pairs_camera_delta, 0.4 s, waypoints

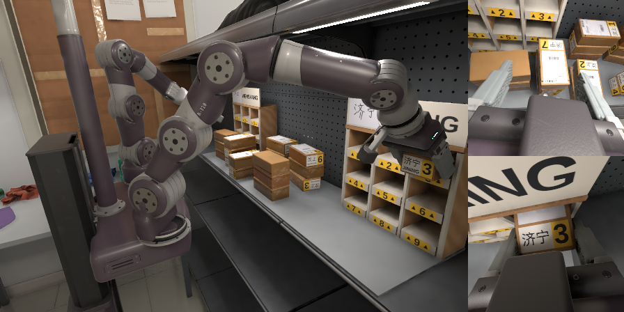R 391 18 547, 64 60 48, 41 26 -88, 73. L -73 -171 1160, 83 42 38, 28 29 -92, 94. Base. Camera 423, -6 -95 -31

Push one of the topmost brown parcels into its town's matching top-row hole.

R: position x=+7 y=-1 z=+3 rotation rx=+0.1 ry=+0.2 rz=-0.4 grip=-4 | L: position x=-1 y=+0 z=+0 rotation rx=+0.0 ry=+0.0 rz=+0.0 | base forward=+0 left=+0 turn_left=+0.0
